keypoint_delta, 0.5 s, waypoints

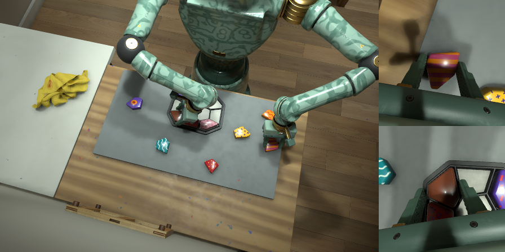R -74 1041 401, -48 88 0, 2 0 100, 56. L 296 1053 279, -4 94 -34, -100 0 9, 50. Base. Camera 1097, -3 95 32, 100 3 0

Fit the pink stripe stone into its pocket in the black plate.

R510469499527500465481500473 L500496500504499500495499501 B500500500
